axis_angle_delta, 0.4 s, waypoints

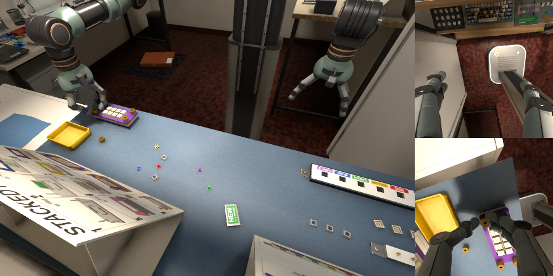R 420 -397 48, 1 0 -100, -97 24 0, 14, tips 0 -16 144, 12 11 145, -12 19 146. L 173 263 62, -1 -1 -100, -13 -99 1, 126, tips 0 75 145, 12 -74 147, -12 -74 147. Base. Camera 757 152 471, -61 -27 -75, -37 93 -3

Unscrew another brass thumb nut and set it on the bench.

right position: -0.1 0.0 0.5; rotation: 0.00 0.00 -1.00 23.4; gripper: 1.5; thumb: 0.0 -0.1 0.0; index: 0.0 0.3 0.0; middle: 0.0 -0.4 0.0
left position: 0.0 0.0 0.0
base: 0.0 0.0 0.0
